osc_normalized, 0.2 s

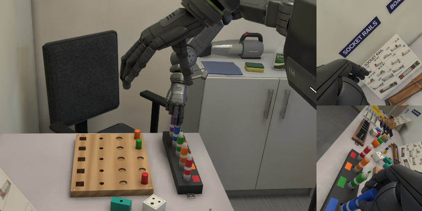R 365 -269 129, 1 -2 -100, 28 96 -1, 10, tips 14 30 103, 21 52 105, 4 52 105, -8 36 47, -19 35 43. L 528 265 487, 0 0 -100, -100 0 0, 81, tips 13 10 103, 18 -89 104, 3 -90 105, -11 -90 102, -24 -88 86. Base. Camera 621 836 720, -15 -89 -43, -99 13 7

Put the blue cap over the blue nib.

[-0.001, 0.002, -0.029, 0.009, -0.018, 0.000, 1.00, -0.021, -0.153, 0.074, 0.014, 0.088, 0.032, 0.005, 0.087, 0.044, 0.000, 0.000, 0.000, -0.001, 0.008, -0.008, 0.000, 0.000, 0.000, 0.000, 0.000, 0.000, -1.00, 0.000, 0.000, 0.000, 0.000, 0.000, 0.000, 0.000, 0.000, 0.000, 0.000, 0.000, 0.000, 0.000, 0.000, 0.000, 0.000, 0.000, 0.000]
